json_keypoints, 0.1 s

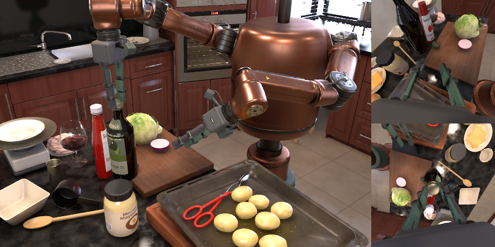R 634 -521 342, -1 1 -100, 97 -25 -1, 35. L 607 -322 194, -14 -74 -66, -82 46 -35, 46. Camera 1574 -157 766, -88 -15 -46, -16 99 -1
{"right": {"points": [635.7, -522.7, 462.2, 607.7, -514.3, 342.5, 661.3, -528.1, 341.8]}, "left": {"points": [623.6, -233.3, 272.1, 580.0, -307.3, 182.1, 634.2, -337.5, 204.9]}}

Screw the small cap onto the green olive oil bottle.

{"right": {"points": [653.3, -549.2, 446.5, 632.8, -544.8, 326.6, 672.2, -553.1, 326.4]}, "left": {"points": [633.4, -223.4, 275.4, 593.3, -285.0, 174.9, 638.2, -324.5, 203.0]}}
